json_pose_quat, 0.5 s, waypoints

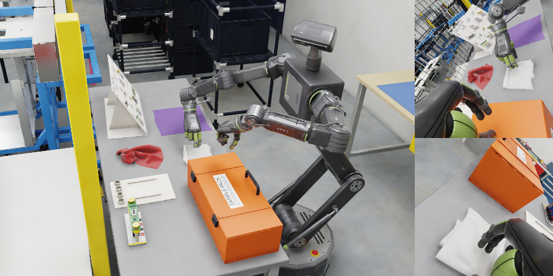R 538 -53 49, 1 0 -100, 1 100 0, 41, tips 14 19 124, 24 75 125, 6 75 125, -10 40 66, -22 39 59. L 482 263 239, 5 -7 -100, -58 81 -9, 21, tips 15 -29 125, 23 -65 126, 6 -65 125, -10 -40 66, -22 -39 59. Base. Camera 965 1687 1257, -22 -80 -55, -97 25 3
{"right": {"position": [0.538, -0.053, 0.049], "rotation": [0.004, 0.003, 1.000, -0.001], "gripper": 0.041, "thumb": [0.014, 0.019, 0.124], "index": [0.024, 0.075, 0.125], "middle": [0.006, 0.075, 0.125], "ring": [-0.010, 0.040, 0.066], "little": [-0.022, 0.039, 0.059]}, "left": {"position": [0.482, 0.263, 0.239], "rotation": [0.013, -0.303, 0.952, -0.042], "gripper": 0.021, "thumb": [0.015, -0.029, 0.125], "index": [0.023, -0.065, 0.126], "middle": [0.006, -0.065, 0.125], "ring": [-0.010, -0.040, 0.066], "little": [-0.022, -0.039, 0.059]}, "base": [0.000, 0.000, 0.000]}

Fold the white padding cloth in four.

{"right": {"position": [0.539, -0.055, 0.020], "gripper": 0.038, "thumb": [0.015, 0.020, 0.124], "index": [0.024, 0.074, 0.125], "middle": [0.006, 0.074, 0.125], "little": [-0.021, 0.039, 0.060]}, "left": {"thumb": [0.015, -0.028, 0.125], "little": [-0.021, -0.039, 0.060]}}
